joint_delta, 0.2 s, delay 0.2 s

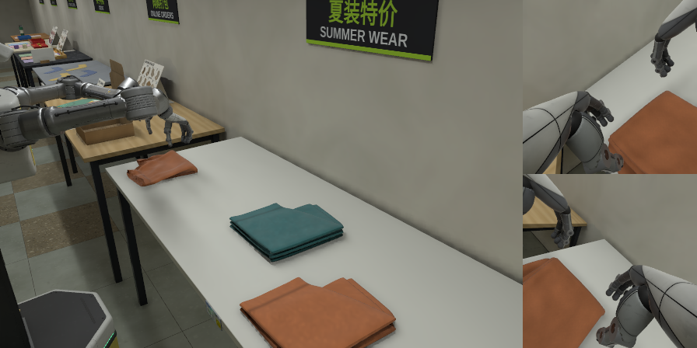R joints 90 51 -92 109 59 -57 79, 690 -78 962, -7 4 -100, 98 20 -6, 59, tips 12 14 134, 25 89 136, 7 89 135, -12 89 131. L joints 73 53 -70 110 56 -70 69, 693 120 963, -7 -5 -100, -98 17 6, 59, tips 12 -13 134, 25 -89 135, 7 -89 135, -12 -89 132. Torso joints 680. Base. Camera -52 -1785 1587, 52 75 -40, 81 -58 -4

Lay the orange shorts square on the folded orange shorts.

R480435492391519508473501t500500500i500500500m500500500r500500500 L490459486396500516478501t500500500i500500500m500500500r500500500 B500500500
